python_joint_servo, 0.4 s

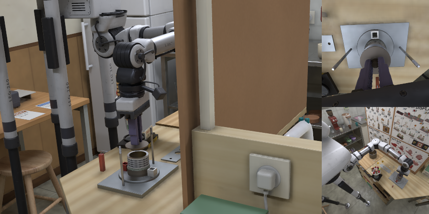R joints 8 98 91 97 82 88 73, 537 -440 114, 1 0 -100, 5 -100 0, 13. Torso joints 664. Base. Camera 1065 -1463 551, -39 87 -29, 92 39 -6
arm.servo_j([0.133, 1.719, 1.595, 1.686, 1.435, 1.530, 1.272])
arm.gripper.move(0.013)
torso.move(0.664)
base.move(0.000, 0.000, 0.000)

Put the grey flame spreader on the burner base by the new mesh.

arm.servo_j([0.131, 1.687, 1.626, 1.691, 1.463, 1.499, 1.272])
arm.gripper.move(0.000)
